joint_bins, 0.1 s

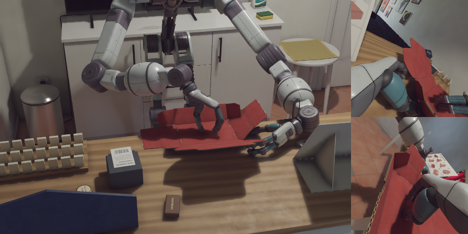R joints 74 29 -51 104 42 -62 -20, 770 14 804, 41 -8 -91, 36 93 8, 32, tips 20 33 152, 29 85 154, 6 87 154. L joints 80 27 -35 45 118 -72 -13, 888 171 810, -37 -87 -33, -92 40 -1, 97, tips 21 0 154, 30 -117 155, 6 -117 155. Torso joints 391. Base. Camera 2344 -413 1902, -83 15 -54, 18 98 0

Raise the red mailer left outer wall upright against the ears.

130 128 129 132 129 124 130 184 128 115 128 128 142 128 128 142 128 127 129 128 131 128 129 129 207 128 128 128 128 128 128 128 128 128 128 128 128 128
